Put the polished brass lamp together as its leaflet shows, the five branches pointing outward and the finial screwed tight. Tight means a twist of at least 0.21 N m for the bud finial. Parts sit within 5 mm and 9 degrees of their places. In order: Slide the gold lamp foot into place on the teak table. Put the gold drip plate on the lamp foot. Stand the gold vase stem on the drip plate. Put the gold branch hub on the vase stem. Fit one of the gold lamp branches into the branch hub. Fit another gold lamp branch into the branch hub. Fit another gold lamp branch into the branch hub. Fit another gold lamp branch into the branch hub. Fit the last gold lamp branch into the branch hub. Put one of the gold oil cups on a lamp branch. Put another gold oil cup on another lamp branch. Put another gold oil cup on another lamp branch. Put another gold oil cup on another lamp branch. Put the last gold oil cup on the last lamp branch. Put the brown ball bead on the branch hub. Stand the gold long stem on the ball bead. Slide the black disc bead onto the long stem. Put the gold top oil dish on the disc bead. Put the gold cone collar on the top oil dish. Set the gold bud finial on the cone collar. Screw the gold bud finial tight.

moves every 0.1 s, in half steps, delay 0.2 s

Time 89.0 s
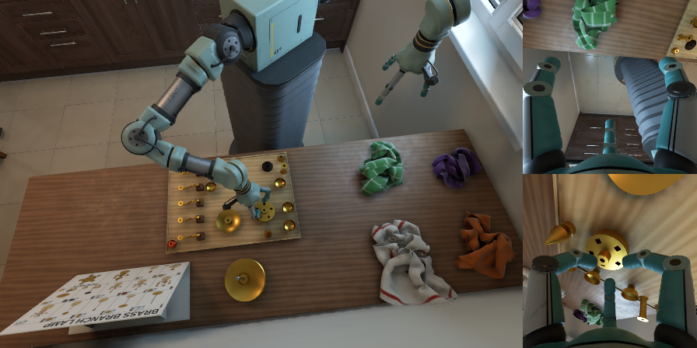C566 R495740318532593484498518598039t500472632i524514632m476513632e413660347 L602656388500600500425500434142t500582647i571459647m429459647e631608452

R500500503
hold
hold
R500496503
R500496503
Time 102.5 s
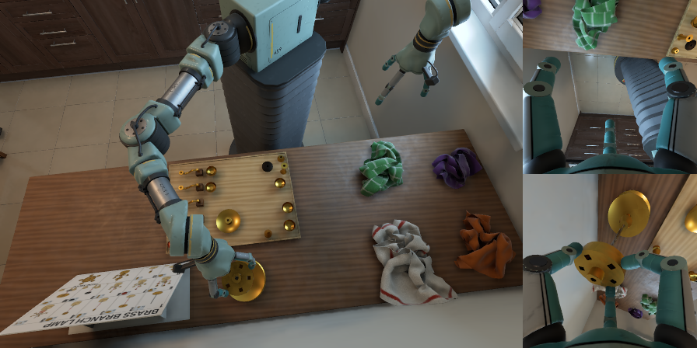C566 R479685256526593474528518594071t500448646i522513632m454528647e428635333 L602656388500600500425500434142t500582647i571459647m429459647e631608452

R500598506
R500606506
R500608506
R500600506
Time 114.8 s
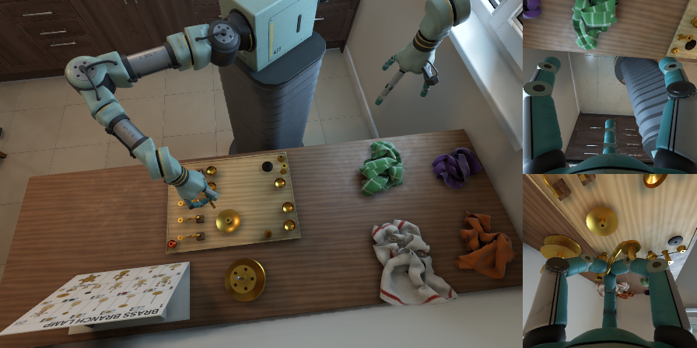C566 R457704311537592487574479564006t500487632i508505631m491505631e391628369 L602656388500600500425500434142t500582647i571459647m429459647e631609452

R561478418508550494500
R561482418508550494500
R562486416507552493500
R562490416507552493500
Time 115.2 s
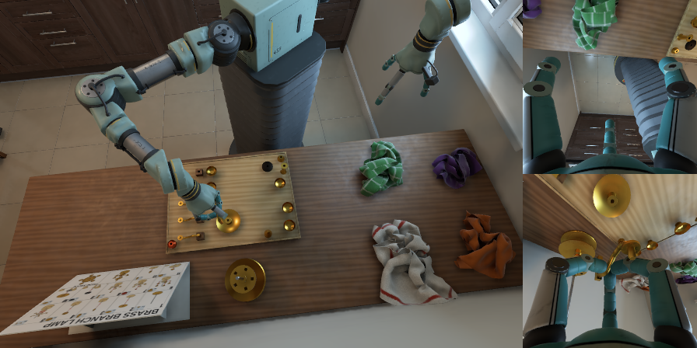C566 R467701297535592481588474539006t500487632i508505631m491505631e398633358 L602656388500600500425500434142t500582647i571459647m429459647e631609452

R562494416507550490500
R562496416507550490500
R562498416507550490500
R561502418507548490500
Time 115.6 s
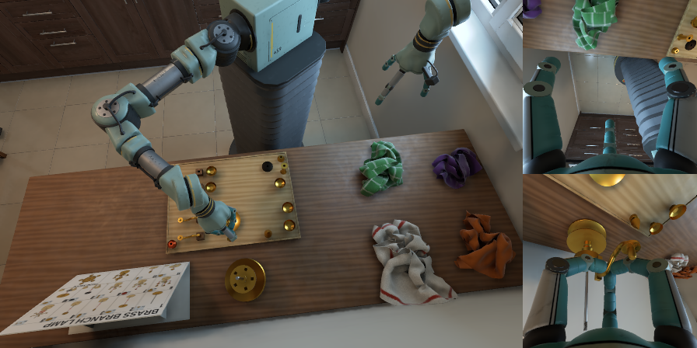C566 R477700283534591476594468512006t500487632i508505631m491505631e408639347 L602656388500600500425500434142t500582647i571459647m429459647e631609452

R554508422505544491500e578528444
R541524434504534493500
R524538446501524496500
R510542466500514497500
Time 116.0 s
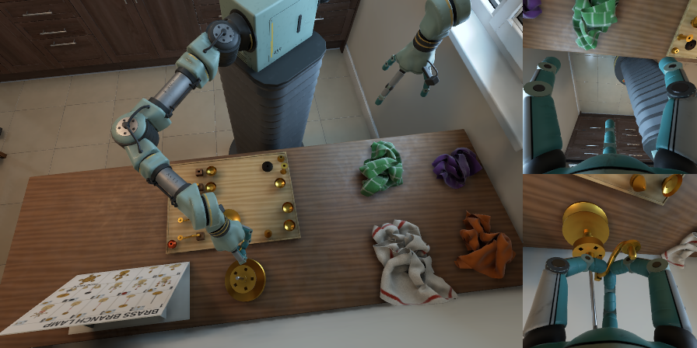C566 R486702269532590471592464487006t500487632i508505631m491505631e419644338 L603656388500600500425500434142t500582647i571459647m429459647e631609452

R502538480
R498522493
hold
hold
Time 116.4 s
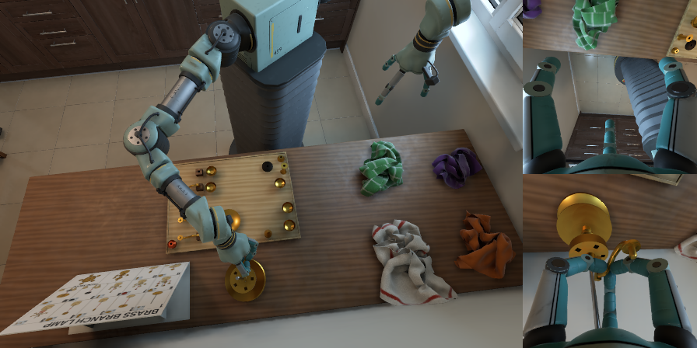C566 R487709264531590470591463481006t500487632i508505631m491505631e423647336 L602656388500600500425500434142t500582647i571459647m429459647e631609452

hold
hold
hold
hold
hold
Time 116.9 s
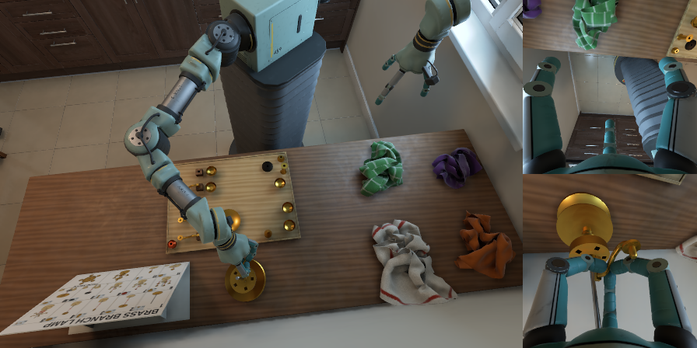C566 R487709264531590469591462481006t500487632i508505631m491505631e424647336 L602656388500600500425500434142t500582647i571459647m429459647e631609452

R500494506
hold
hold
hold
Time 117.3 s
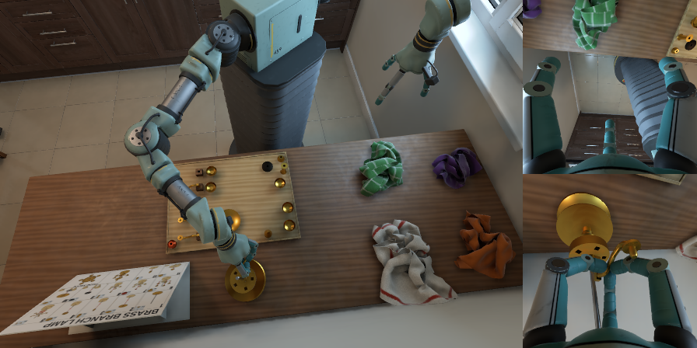C566 R487709264531590469591462482006t500487632i508505631m491505631e423647336 L602656388500600500425500434142t500582647i571459647m429459647e631609452

R500496503
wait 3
Ri500497500
hold
hold
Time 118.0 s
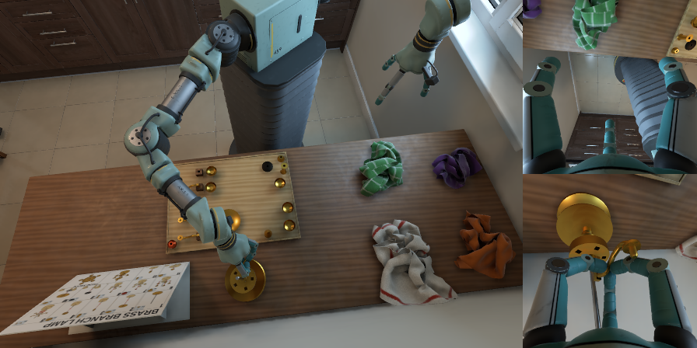C566 R487709264531590469591462482006t500487632i508505631m491505631e423647336 L602656388500600500425500434142t500582647i571459647m429459647e631609452

R502500504501498496500
R502506504503496494500
R502510507504496490500
R502514507502494489500
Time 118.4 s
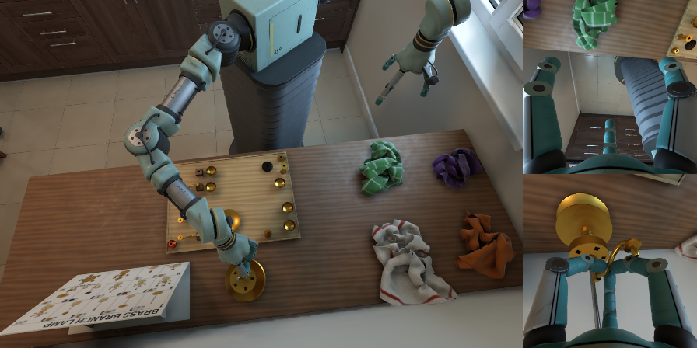C566 R488709264533590470590461482006t500487632i508505632m491505631e423647336 L602656388500600500425500434142t500582647i571459647m429459647e631609452

R500512506
R499510504
R500506503
hold
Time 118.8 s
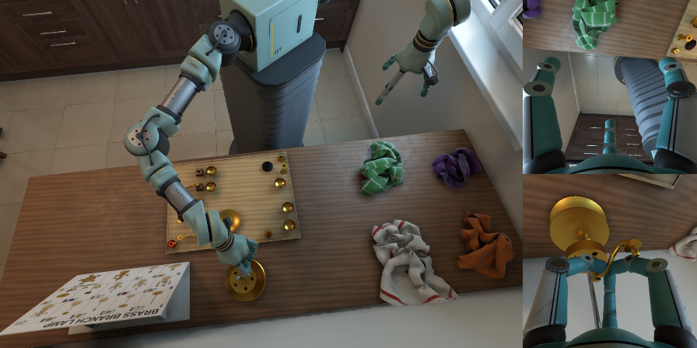C566 R488712265538588472589457484006t500487631i508505632m491505631e423648337 L602656388500600500425500434142t500582647i571459647m429459647e631609452

hold
hold
hold
R499498504507492493500
R499500504511486485500
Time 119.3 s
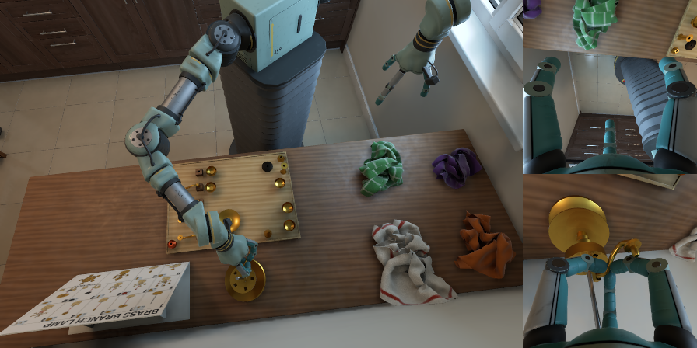C566 R488713264538588472589457484006t500487631i508505632m491505631e423648337 L602656388500600500425500434142t500582647i571459647m429459647e631609452

R500502503509486487500
R500500503
R500498503
R497498503
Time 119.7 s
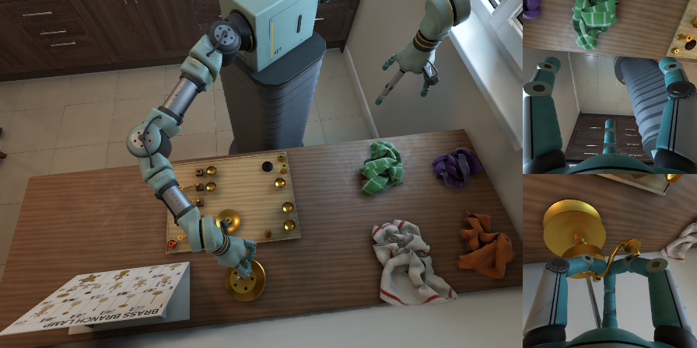C566 R488714265545587479587452488006t500487631i508505632m491505631e424650336 L602656388500600500425500434142t500582647i571459647m429459647e631609452

R496498504
R494498503
R496498502t500504498i499497498
R499500501501500499500
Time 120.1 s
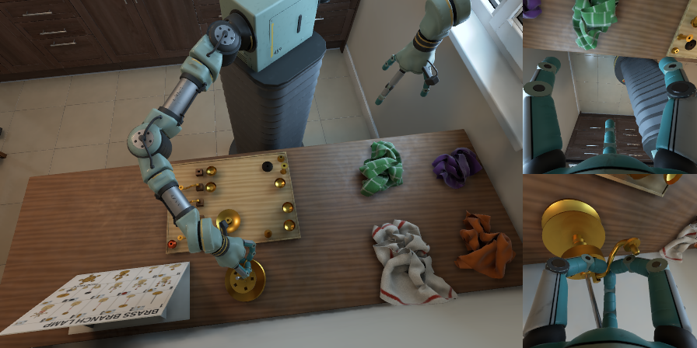C566 R488714265545587479587452488006t500487631i508505632m491505631e424650336 L602656388500600500425500434142t500582647i571459647m429459647e631609452

hold
R500500503
R500500503500500500500
hold
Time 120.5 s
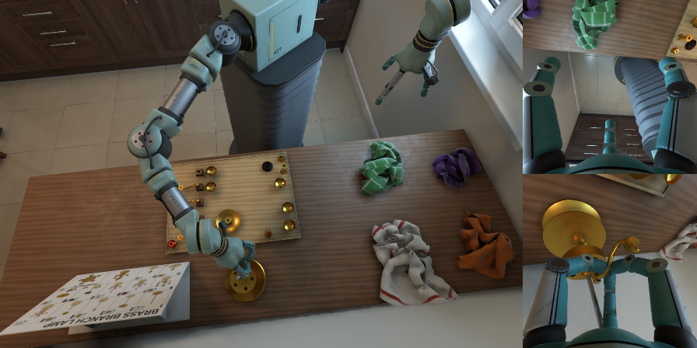C566 R487714264546587480587451488006t500487631i508505632m491505631e424650336 L602656388500600500425500434142t500582647i571459647m429459647e631609452

hold
hold
hold
hold
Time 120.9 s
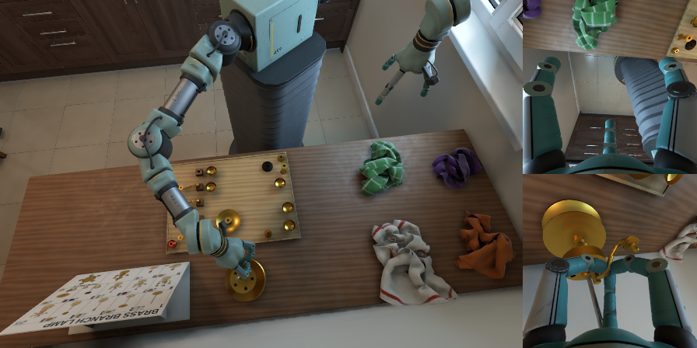C566 R487714264546587480587452488006t500487631i508505632m491505631e424650336 L602656388500600500425500434142t500582647i571459647m429459647e631609452

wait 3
R500492503499502501500
R500486503496504504500
R502478504493508507500
R503472506492510509500
